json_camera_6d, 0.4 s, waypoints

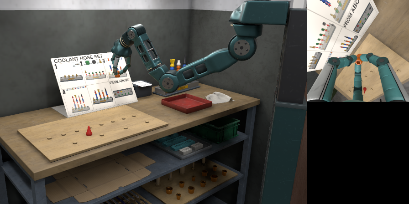R -176 -151 1561, -24 84 49, 65 51 -55, 12, tips 0 -11 151, 14 8 151, -14 8 152. Base. Camera 548, 2 -95 -31
{"arm": {"position": [-0.176, -0.151, 1.561], "rotation": [0.716, -0.187, 0.672, 0.654, 0.515, -0.554], "gripper": 0.012, "thumb": [0.000, -0.011, 0.151], "index": [0.014, 0.008, 0.151], "middle": [-0.014, 0.008, 0.152]}, "base": [0.000, 0.000, 0.000]}

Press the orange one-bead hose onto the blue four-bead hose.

{"arm": {"position": [-0.089, -0.189, 1.680], "rotation": [0.860, -0.137, 0.491, 0.480, 0.544, -0.688], "gripper": 0.020, "thumb": [0.000, 0.013, 0.135], "index": [-0.017, -0.010, 0.126], "middle": [0.019, -0.011, 0.126]}, "base": [0.000, 0.000, 0.000]}
